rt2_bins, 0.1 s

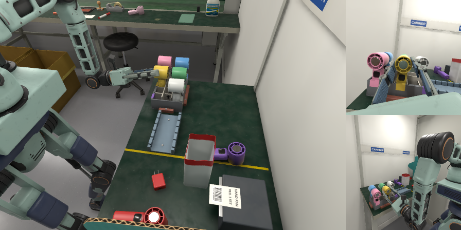R 354 376 914, 98 7 20, -1 -93 38, 50. Base. Camera 555 -301 1362, -14 70 -71, 98 18 -1

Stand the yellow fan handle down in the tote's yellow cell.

0 128 128 128 128 128 128 140 128 128 128
